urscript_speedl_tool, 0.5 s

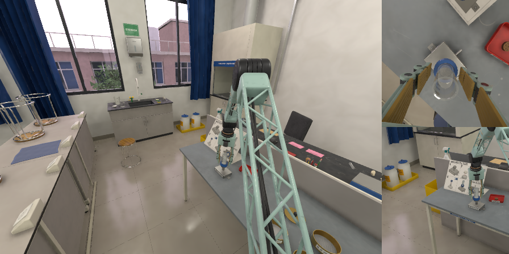R 267 711 899, 0 100 -1, 93 0 -36, 72. Camera 829, 0 41 91, 100 0 0

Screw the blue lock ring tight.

speedl(in_tool([0.000, 0.000, 0.023, 0.00, 0.01, -0.04]), a=5)
rq_move(151)
